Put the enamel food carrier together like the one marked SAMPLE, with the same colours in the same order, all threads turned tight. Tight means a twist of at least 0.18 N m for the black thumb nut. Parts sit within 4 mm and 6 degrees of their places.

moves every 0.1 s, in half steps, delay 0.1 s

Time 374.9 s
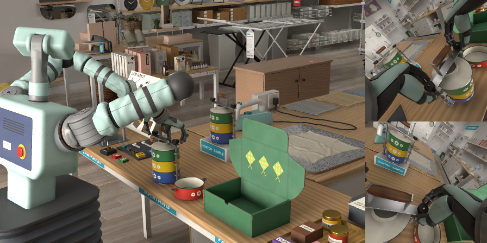C517 R488656708495598520597500524031t512517604i518562605m503561605e494586631 L467656737506598480405499470031t513483605i518439605m503439605e378580759

R502498500500412500500 L499498498500412500500
R501500504498398500500t500501500i500499500 L498500501500400500500t499498500m500501500
R500498502500400502500t500503500i500498500 L498496500502400499500t500497499i500501500
R500494500501414502500t500501500i500499500 L499496498502412499500t500499500i499500500m501500500
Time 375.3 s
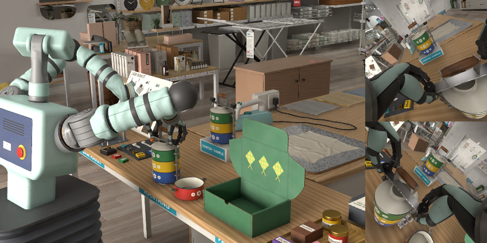C517 R488657708484598510559501581031t512517604i518561605m503561605e496590616 L467656737518598487447499415031t513482605i518439605m503439605e386572746

R500492502504444501500t500505500i500495500m500496500 L499496496502444500500t500495500i500505500m500504500
Ri500495500 L497498497501478502500i500509500
Rt500504500i500495500m500496500 Li500504500m500504500
R495498503500500500500t500504500i500501500m500496500 Lt499500500i500505500m500505500
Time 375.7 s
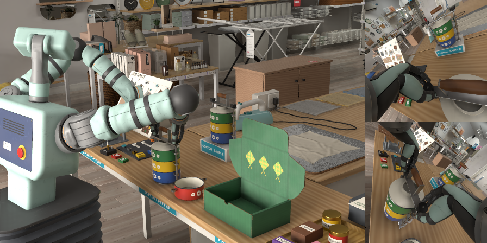C517 R488656708480598506529500596023t513522604i518558606m503557605e496591613 L468656737521598495478500402023t513479605i518445605m503443605e394570734

Rt500499500m500496500 L496498501500500500500i500499500
R499496498i500502500m500496500 Lt499499499m500502500
Rt501504499i500495499m500500499 Lt500493499i500502500m500499500
Rt501508498i499491498m500499499 Lt500490498i500504499m500500499
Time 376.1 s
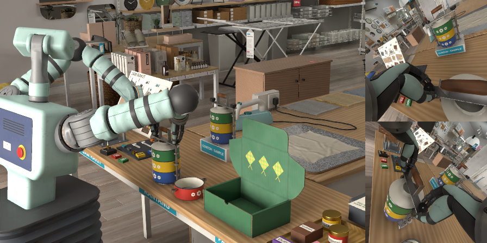C517 R488656708480598506529500596023t512521604i518559606m503555606e496591612 L467656737521598495478500402022t513480605i518445605m503445605e394570734

Rt501505499i500494499 L496496499t500493499
hold
R496496499500512500500t500504499i500495499 L496496501500512500500t500493499m500502500
R497498497500530500500t500505499 L496496499500530500500t500492498i499504499
R495498497499548498500t500503500i499496499 L496496501500548498500
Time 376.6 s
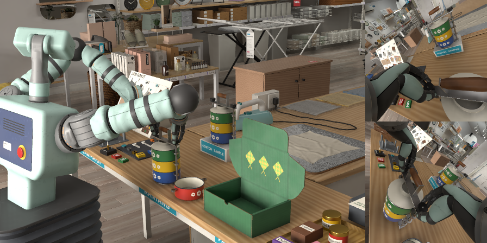C517 R488656708480598507535500593020t513523604i518557605m503555605e496591612 L467656737520598494471500404020t514478605i518445605m503444605e394570735

R494498499499562498500t501504499i499495499 L496498501500564498500t499491498i500506499m500503499e461514562
R494496499502570500500t501505499i499494499 L498498501500570500500i500506498
R496496499502572500500t502506499i499493499e497484545 L498498501500570500500t499490498i500507498
R496496499500570498500t502507498i500493498m500498499 L498498501498570500500t499490497m501503499
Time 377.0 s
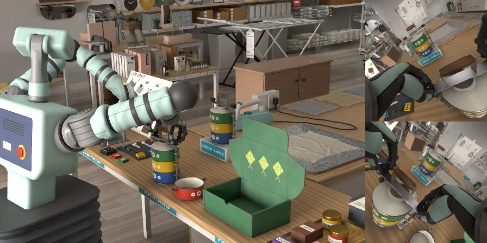C517 R488656707486598515575500567019t512524604i518556606m503555605e496590615 L467656737515598486430500428020t514477605i518446605m503445605e386573747

R496496501499570498500t502508498i500493498 L498498501498572500500
R496498501500570500500t502510498i500493498 L498498501498572500500
R496496499500570500500 L498498501500570500500
R496496499498562500500t503511497i499493498m500498500 L500496502500562498500
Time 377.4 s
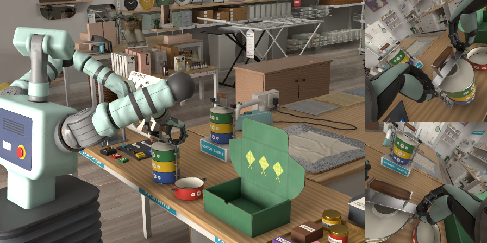C517 R488656707496598521598500519018t511524604i518555605m503554604e495586629 L467656737504598480403499475020t514477604i518446605m504445605e379580758

R496498501498550500500t503510498 L500496500499550498500t499491498
R498498500500534500500t501504499i500497499m500499500 L500498500499534498500t499496499i500503499m500501499
R500496498500518498500t500499500i501500500m500501500 L498498500498520500500t500501500i500499500m500499500
R499498498498508500500t500499500i500501500m500502500 L499498498i500499500
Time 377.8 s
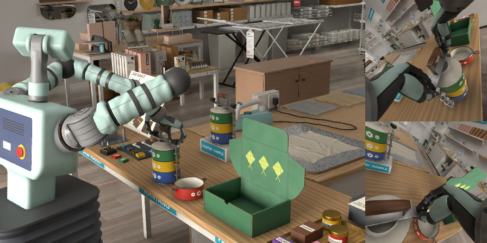C517 R488656708503598521599500486018t511523604i518555605m503553604e492584639 L467656737499598479400500507020t514478604i518445605m504445605e376593765

Rt501498500i500502500m500503500 Lt500502500i500498500m500498500
R498498500500500500500t501498500i500503500m500503500 Lt500502500i500498500m500497500
Rt501496500i500504500m500504500 Lt500504500i500496500m500496500
Ri500504500 L499496498
